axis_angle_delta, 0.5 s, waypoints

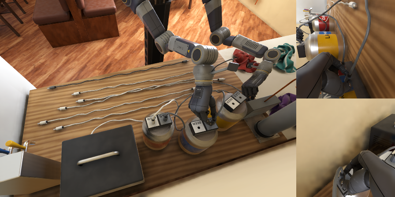R 772 -81 232, 56 39 -73, 52 -85 -6, 3, tips 14 34 125, 16 59 125, 6 45 63, -10 43 55, -22 42 51. L 672 279 54, 72 -3 -70, 4 100 0, 4, tips 16 -33 124, 17 -59 126, 7 -46 63, -10 -43 55, -22 -42 51. Base. Camera 908 -370 736, -50 15 -85, 29 96 0

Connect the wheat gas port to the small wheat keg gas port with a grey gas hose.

right position: 0.4 0.5 -0.3; rotation: -0.88 -0.22 -0.43 0.5; gripper: 0.0; thumb: 0.4 3.1 -1.4; index: 0.6 -2.9 -1.5; middle: 0.0 0.0 0.0; ring: 0.0 0.0 0.0; little: 0.1 -0.1 0.1
left position: 0.2 -0.5 0.3; rotation: 0.02 0.20 -0.98 0.4; gripper: 0.0; thumb: 0.3 -1.5 -0.5; index: 0.1 1.6 -0.6; middle: 0.0 0.0 0.0; ring: 0.0 0.0 0.0; little: 0.0 0.0 0.0
base: 0.0 0.0 0.0
